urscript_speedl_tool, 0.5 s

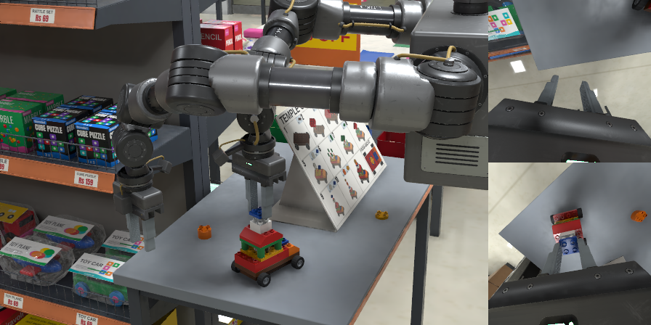R 7 640 1315, 0 100 0, -67 0 75, 31. L -233 688 1288, 0 100 0, 66 0 -75, 42. Base. Camera 788, -1 38 93, 100 4 0

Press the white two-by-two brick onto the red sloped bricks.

speedl(in_tool([-0.001, -0.003, 0.019, 0.00, 0.00, 0.00]), a=5) # right
rq_move(255) # right
speedl(in_tool([0.000, 0.000, 0.000, 0.00, 0.00, 0.00]), a=5) # left
rq_move(157) # left
set_base([0.000, 0.000, 0.000])
